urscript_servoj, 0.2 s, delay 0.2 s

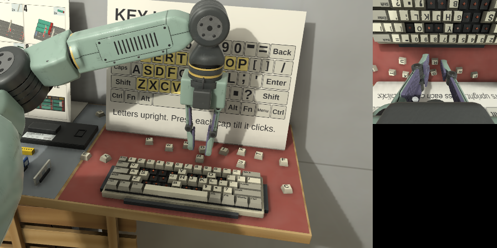R joints 2 115 75 85 65 106 -83, 554 -390 56, 1 0 -100, 20 98 0, 24. Torso joints 619. Camera -89 -306 474, 86 -7 -50, -6 -100 4
servoj([0.0360, 2.0103, 1.3095, 1.4910, 1.1422, 1.8433, -1.4407])
rq_move(204)
set_torso([0.619])

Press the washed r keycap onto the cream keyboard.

servoj([0.0333, 1.9627, 1.3293, 1.5077, 1.1883, 1.8190, -1.4335])
